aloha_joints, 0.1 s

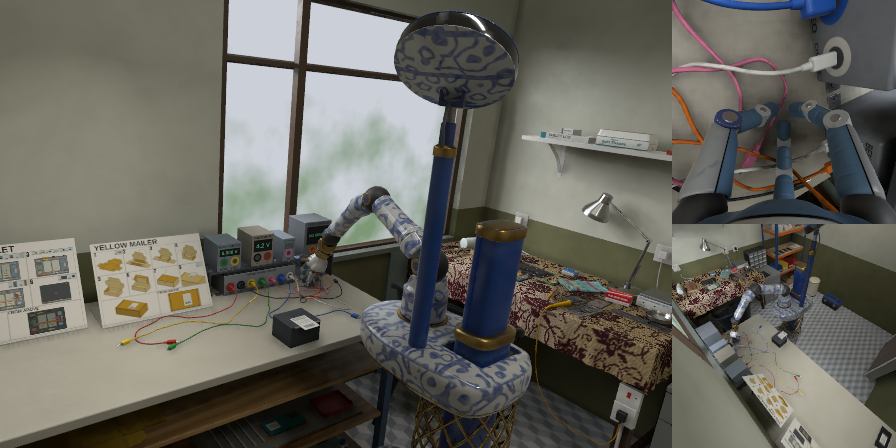R joints 9 61 5 75 14 23 25, 718 -26 22, 39 12 -91, 68 -71 20, 15, tips 0 -16 147, 14 8 147, -13 8 146. Torso joints 528. Base. Camera -876 1141 818, 75 -61 -26, -61 -79 9
[0.153, 1.066, 0.087, 1.309, 0.247, 0.393, 0.431, 0.11, 0.000, -0.016, 0.147, 0.014, 0.008, 0.147, -0.013, 0.008, 0.146, 0.528, 0.000, 0.000, 0.000]

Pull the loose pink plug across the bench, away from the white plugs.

[0.216, 1.060, 0.142, 1.341, 0.228, 0.388, 0.338, 0.11, 0.000, -0.016, 0.147, 0.014, 0.008, 0.147, -0.014, 0.008, 0.146, 0.528, 0.000, 0.000, 0.000]
